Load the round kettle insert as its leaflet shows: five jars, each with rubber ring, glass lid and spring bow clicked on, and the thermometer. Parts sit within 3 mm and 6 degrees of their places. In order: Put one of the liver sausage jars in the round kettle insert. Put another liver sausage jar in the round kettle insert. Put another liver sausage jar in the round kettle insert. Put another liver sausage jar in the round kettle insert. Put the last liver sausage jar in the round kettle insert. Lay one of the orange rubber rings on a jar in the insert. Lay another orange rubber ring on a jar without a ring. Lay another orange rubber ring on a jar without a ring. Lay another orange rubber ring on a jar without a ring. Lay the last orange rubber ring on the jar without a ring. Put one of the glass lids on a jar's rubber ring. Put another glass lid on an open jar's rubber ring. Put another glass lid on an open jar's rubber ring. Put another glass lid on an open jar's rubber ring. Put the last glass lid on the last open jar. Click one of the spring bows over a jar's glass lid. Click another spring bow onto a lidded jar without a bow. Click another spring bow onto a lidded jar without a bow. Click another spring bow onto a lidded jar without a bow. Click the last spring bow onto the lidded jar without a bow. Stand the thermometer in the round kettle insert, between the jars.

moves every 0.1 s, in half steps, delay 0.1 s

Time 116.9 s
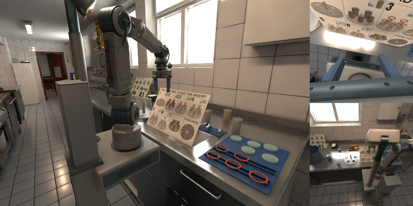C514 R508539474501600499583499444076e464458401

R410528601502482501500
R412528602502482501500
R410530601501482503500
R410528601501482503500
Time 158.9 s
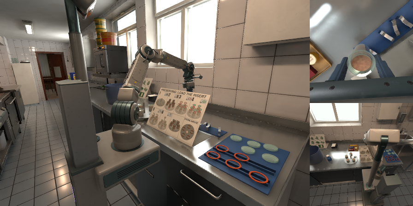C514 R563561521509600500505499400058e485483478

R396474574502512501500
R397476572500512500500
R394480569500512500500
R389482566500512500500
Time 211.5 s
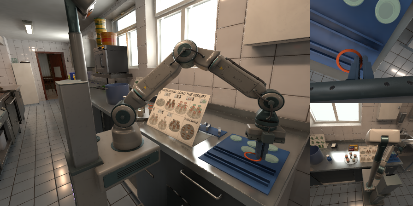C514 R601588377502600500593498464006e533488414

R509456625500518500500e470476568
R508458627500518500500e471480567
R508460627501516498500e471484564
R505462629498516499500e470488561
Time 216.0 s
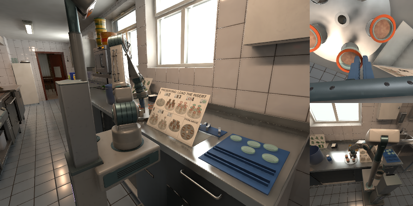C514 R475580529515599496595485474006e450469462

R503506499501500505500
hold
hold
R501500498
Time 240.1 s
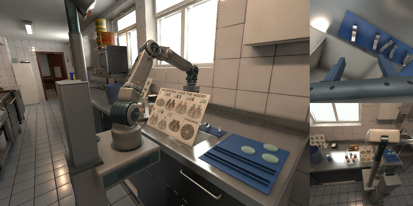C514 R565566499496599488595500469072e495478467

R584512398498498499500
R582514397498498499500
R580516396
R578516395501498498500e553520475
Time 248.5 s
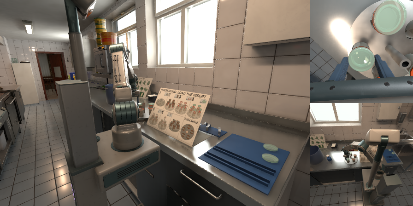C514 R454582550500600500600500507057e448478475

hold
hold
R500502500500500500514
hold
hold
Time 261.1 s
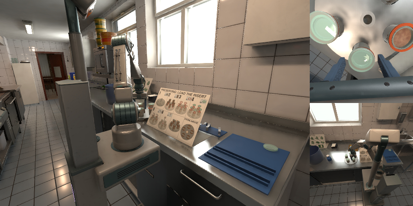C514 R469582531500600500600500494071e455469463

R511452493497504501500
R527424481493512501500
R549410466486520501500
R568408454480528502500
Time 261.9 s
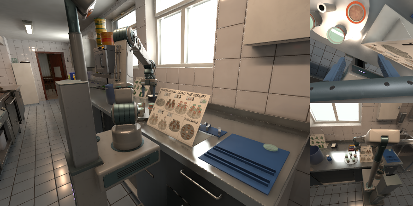C514 R490553517493598483594501467071e462463451

R600432442485530505500
R603438441488530505500
R604446442491530504500e525502505
R606454443495528501500e527504509
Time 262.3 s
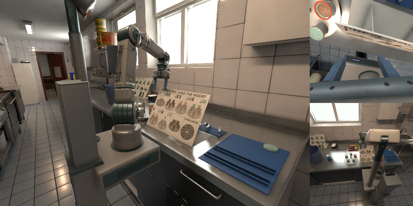C514 R510539505485596477585500447071e468462449

R609464442497526501500e532506509
R615472439501526498500e538510510
R616482437502524497500
R615490439503524495500
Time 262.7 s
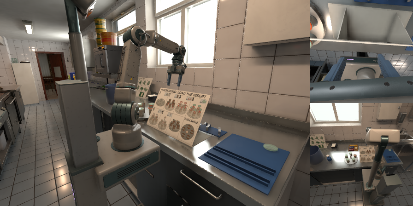C514 R534532492480596480573500431071e475464450

R615500439506522494500
R616512437507522492500
R614524434508522491500
R610532432506522490500
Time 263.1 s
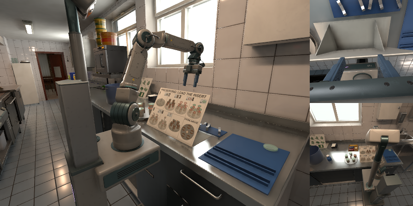C514 R557532479481597486560500420071e485467453

R606538431506522490500
R604546430505522491500e566532513
R601552431505522491500
R600558430504520489500
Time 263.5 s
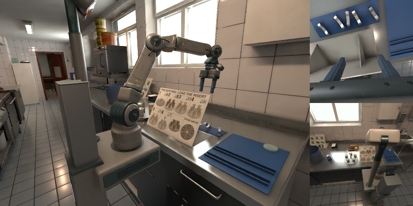C514 R579541464485599493547500412071e499473455

R596560428504520489500
R594560427504522489500
R593564429504522489500
R593566429504522489500
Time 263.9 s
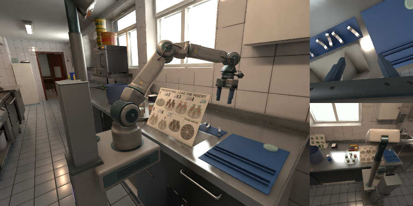C514 R599553449492600497533500406071e514481454

R592566428504520489500e576560479
R590566427501520489500
R590568427501522489500
R590570427502522488500
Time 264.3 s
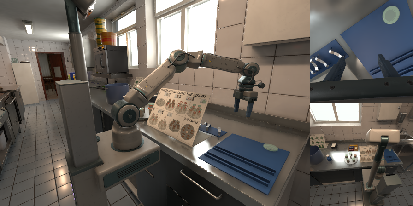C514 R618567433498600499519500402071e531493449

R587572428502522488500
R585576431501520489500
R576576440500518491500
R560574451500514491500
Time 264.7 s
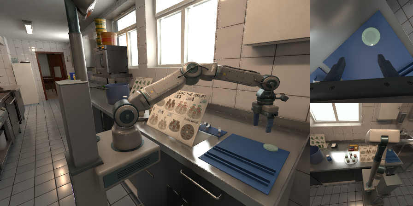C514 R635582417505600500504500400071e545509438

R540562470499510493500
R520546489
R508528498
hold
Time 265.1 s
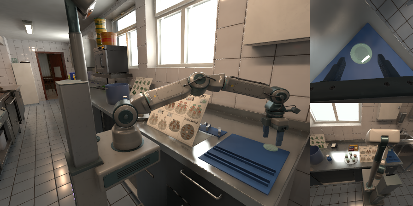C514 R642594411508600500498500400071e552522431

hold
hold
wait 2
R502508501
R502516501
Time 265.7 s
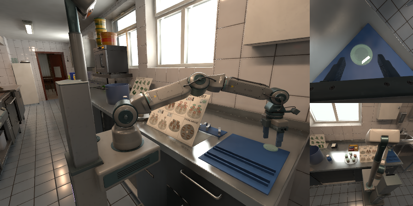C514 R643594412509600500498500400071e552522431

R500528500500502500500
R500534500
R499530502
R500520500500500500478
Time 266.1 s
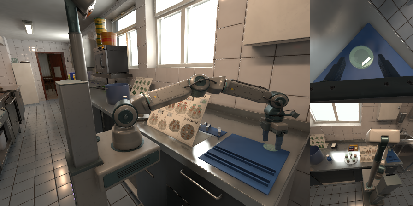C514 R643599412509600499497500400071e553524431

hold
R500504500
hold
R500500500
R499486502
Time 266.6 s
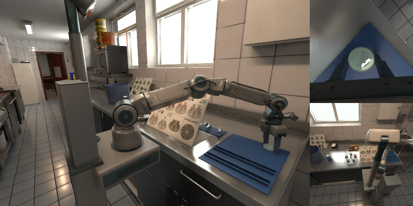C514 R643602412509600499497500400057e553525431

R496468507500500500490
R479442525e479454532
R460424546e462428554
R442418570500502500500e444412570
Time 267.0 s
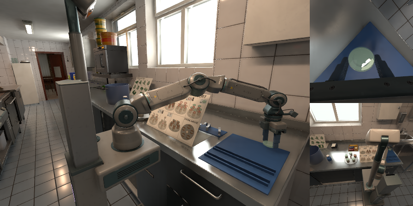C514 R641596413509600500497500400057e551521434

R430424582500504500500
R423432587
R420434588499502502500
R417438589
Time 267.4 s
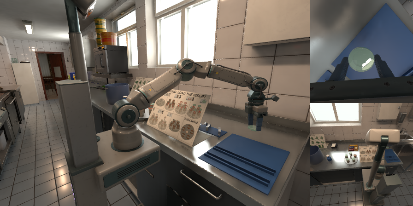C514 R628580430510600500495500400057e538502448

R416440590
R414442589e412442544
R413442588e411448539
R411444587e411450530
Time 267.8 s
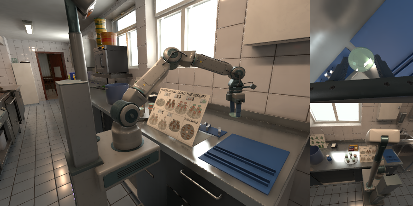C514 R611568448509600499495500400057e520488458

R410446585e410452520
R409448586e411458514
R409450586499498502500e414462509
R408450585499496502500e416464503
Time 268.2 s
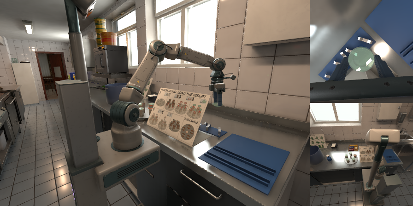C514 R593557466509600500495500400057e501478463

R406452584e420468496
R406454584500498500500e424472491
R404454583500496500500e428476489
R402454582
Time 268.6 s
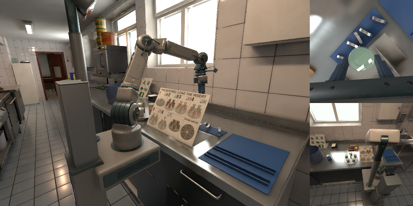C514 R573547484509600500497500400057e484471462

R403456581
R403456581499498502500
R402456580499496502500
R399460580500496500500e453494494
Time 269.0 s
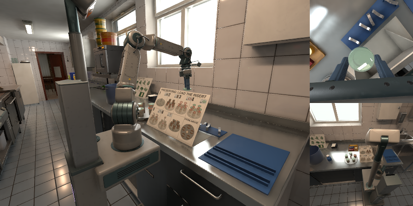C514 R553537502509600500498500400057e472467459

R396464577e454496499
R394472577502498501500e457500503
R394478577
R392492576499496502500
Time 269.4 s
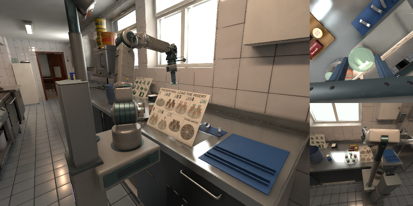C514 R532530518509600500500500400057e462466458

R391508574
R393536566500496500500
R401560556
R418588539502496501500e459518520
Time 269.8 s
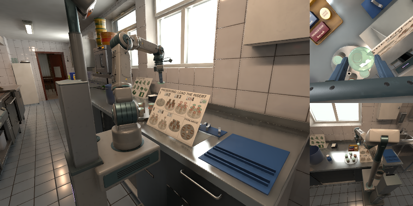C514 R510532534509600500503500400057e454468461

R437608526502494501500
R456622512
R470626504500496500500
R483614497
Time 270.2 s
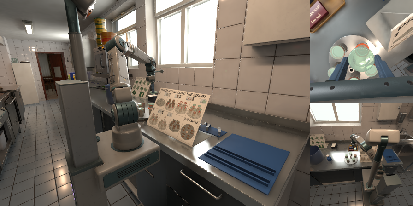C514 R496553540509600501506500400057e447472466

R490596497500498500500
R495566497
R498542499
R500518500
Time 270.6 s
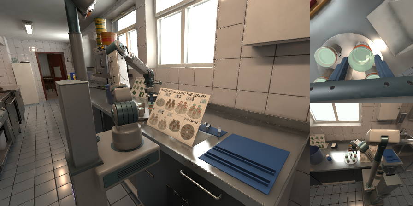C514 R493573540509600500507500400057e445477472

hold
hold
hold
hold
R499508497
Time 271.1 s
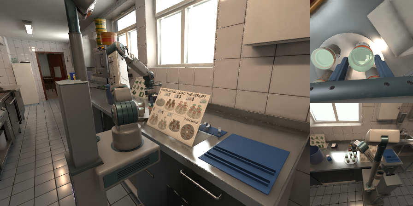C514 R493576540509600500507500400057e445478473

R499516497e495506509
R498522499e494510510
R500522500e496510511
R500520500
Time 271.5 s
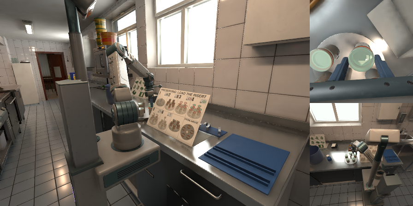C514 R493579540509600500507500400057e444479474

R500514500
R500508500
hold
hold
R500500500
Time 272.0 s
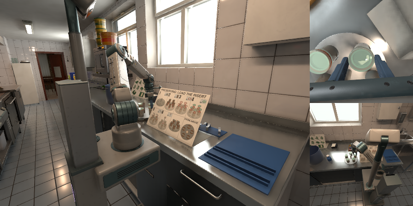C514 R493581540509600500507500400057e444480476

hold
hold
hold
R500500500500500500514
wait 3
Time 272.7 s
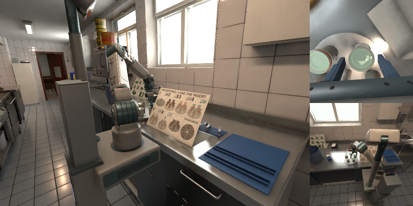C514 R493581540509600500507500400071e444480476

R500496500
R502484501
R506466506
R519442520499504502500
R537430540498510503511
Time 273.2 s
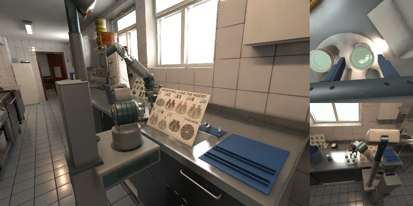C514 R493578540509600500507500400071e444479475

R564436557495516504500
R588454559495520504500
R607472547494520506500
R618484524496518507500
